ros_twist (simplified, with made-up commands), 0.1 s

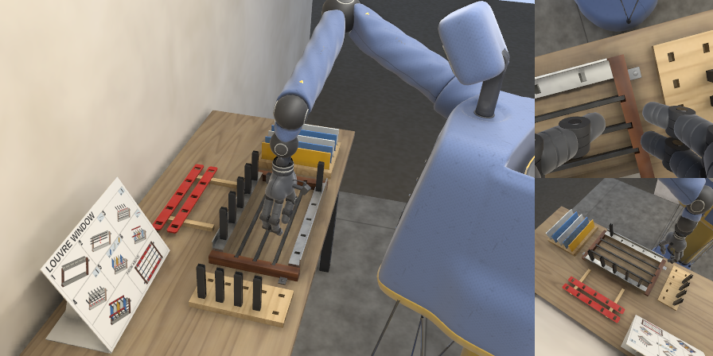R 510 104 199, -2 2 -100, -9 100 2, 34, tips 0 -29 177, 15 27 178, -15 28 178. Base. Camera -242 1155 1213, 51 -66 -55, -78 -62 3

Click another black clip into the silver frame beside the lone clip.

twist: {linear: {x: -0.072, y: 0.223, z: -0.011}, angular: {x: 0.01, y: -0.04, z: 0.04}}
gripper: {position: 0.034}
thumb: {thumb_x: 0.000, thumb_y: 0.000, thumb_z: 0.000}
index: {index_x: 0.000, index_y: 0.000, index_z: 0.000}
middle: {middle_x: 0.000, middle_y: 0.000, middle_z: 0.000}
cmd_vel: {linear: {x: 0.000, y: 0.000}, angular: {z: 0.00}}
